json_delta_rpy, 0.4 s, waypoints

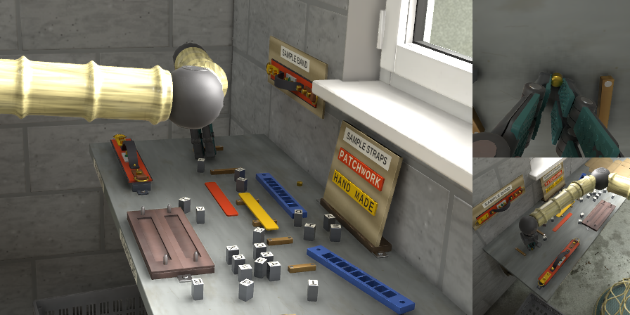R 787 108 23, 15 -10 -98, 51 86 -1, 13. Camera 88 -1552 612, 41 86 -32, 91 -42 4

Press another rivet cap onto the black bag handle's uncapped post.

{"arm": {"position": {"x": -11.5, "y": -3.0, "z": 29.8}, "rotation": {"roll": 0.0, "pitch": 0.0, "yaw": -3.0}, "grip": 0.00}}
